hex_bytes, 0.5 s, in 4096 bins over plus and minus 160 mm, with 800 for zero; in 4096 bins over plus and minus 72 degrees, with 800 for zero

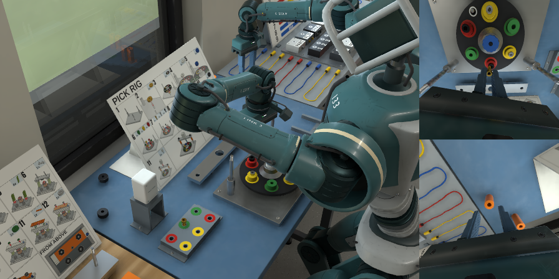R 123 871 1475, 0 100 1, -75 0 -66, 40. L 122 864 1048, 0 100 0, -75 0 -66, 13. Base. Camera 1780, -1 63 78, 100 1 0

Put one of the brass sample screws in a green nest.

800800800800800800A1E8895A8900800800800FFF800800800
